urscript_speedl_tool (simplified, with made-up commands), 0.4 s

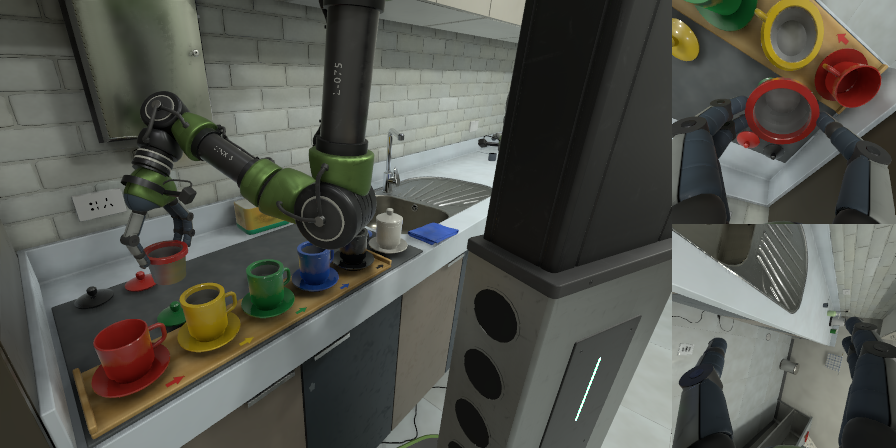R 510 229 1046, 17 52 83, 11 -85 51, 126, tips 0 -75 146, 12 74 147, -12 74 147. L -325 281 551, -4 100 2, -34 0 -94, 71, tips 0 43 145, 12 -45 146, -12 -45 147. Base. Camera 482, 0 39 92, 100 1 0

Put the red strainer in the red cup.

right: speedl(in_tool([0.001, 0.000, 0.000, 0.00, 0.00, 0.00]), a=5)
right: rq_move(0)
right: set_thumb([0.000, 0.000, 0.000])
right: set_index([0.000, 0.000, 0.000])
right: set_middle([0.000, 0.000, 0.000])
left: speedl(in_tool([0.016, 0.218, 0.021, 0.00, 0.06, -0.42]), a=5)
left: rq_move(141)
left: set_thumb([0.000, 0.000, 0.000])
left: set_index([0.000, 0.000, 0.000])
left: set_middle([0.000, 0.000, 0.000])
set_base([0.000, 0.000, 0.000])
